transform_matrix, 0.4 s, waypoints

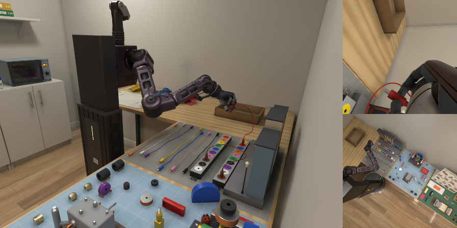R 207 -631 164, -9 -68 -73, 98 -18 5, 2, tips 17 29 90, 15 49 92, 6 38 52, -8 36 47, -18 35 42. Base. Camera -732 -964 490, 75 56 -35, 61 -79 3
matrix: 0.163 0.982 -0.091 0.207 0.710 -0.181 -0.681 -0.631 -0.685 0.046 -0.727 0.164; gripper: 0.002; thumb: 0.017 0.029 0.090; index: 0.015 0.049 0.092; middle: 0.006 0.038 0.052; ring: -0.008 0.036 0.047; little: -0.018 0.035 0.042
base: 0.000 0.000 0.000

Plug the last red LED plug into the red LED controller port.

matrix: 0.166 0.970 -0.177 0.191 0.474 -0.236 -0.848 -0.626 -0.864 0.057 -0.499 0.106; gripper: 0.000; thumb: 0.018 0.034 0.088; index: 0.016 0.044 0.089; middle: 0.005 0.038 0.052; ring: -0.009 0.036 0.047
